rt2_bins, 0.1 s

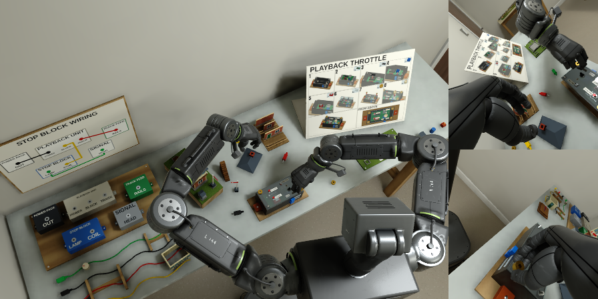R 395 -6 928, 1 -2 -100, -42 91 -2, 7, tips 12 28 104, 20 48 105, 5 48 105, -8 34 50, -18 33 46. L 503 170 1082, 0 0 -100, -33 94 0, 24, tips 13 -21 104, 20 -57 105, 6 -57 105, -8 -33 56, -18 -33 50. Base. Camera -136 378 2256, 48 -10 -87, -17 -99 2

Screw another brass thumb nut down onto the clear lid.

0 128 128 128 128 128 95 255 128 130 128 128 127 128 128 128 128 128 129 127 127 127 127 128 128 128 128 128 128 180 128 128 128 128 128 128 128 128 128 128 128 128 128 128 128 128 128 128
